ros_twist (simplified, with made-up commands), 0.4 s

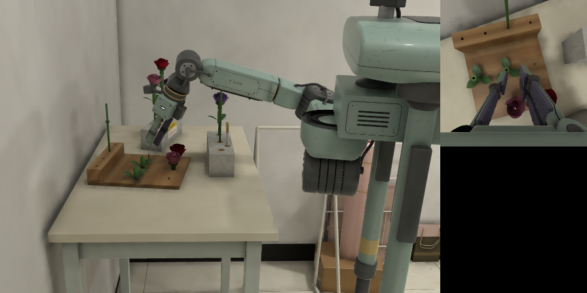R 704 -321 98, 45 -7 -89, -16 -99 0, 24. Base. Camera 306 953 531, 15 -93 -32, -99 -16 2

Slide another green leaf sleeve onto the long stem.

twist: {linear: {x: 0.016, y: 0.032, z: -0.028}, angular: {x: -0.01, y: 0.01, z: -0.03}}
gripper: {position: 0.024}
cmd_vel: {linear: {x: 0.000, y: 0.000}, angular: {z: 0.000}}
